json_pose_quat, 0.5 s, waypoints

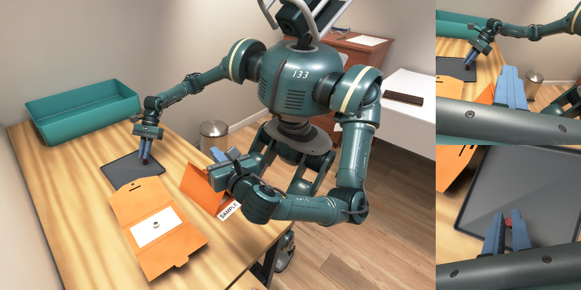R 505 -328 46, 56 32 -76, 48 -88 -1, 11. L 460 41 255, -30 -95 -10, -95 31 -1, 0. Base. Camera 791 403 658, -54 -58 -61, -72 69 -1
{"right": {"position": [0.505, -0.328, 0.046], "rotation": [0.090, -0.911, -0.228, -0.332], "gripper": 0.011}, "left": {"position": [0.460, 0.041, 0.255], "rotation": [0.541, 0.433, -0.601, 0.400], "gripper": 0.000}, "base": [0.000, 0.000, 0.000]}

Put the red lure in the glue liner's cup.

{"right": {"position": [0.538, -0.264, 0.076], "rotation": [0.110, -0.893, -0.290, -0.327], "gripper": 0.008}, "left": {"position": [0.501, 0.070, 0.195], "rotation": [0.443, 0.572, -0.563, 0.400]}, "base": [0.001, -0.001, -0.001]}
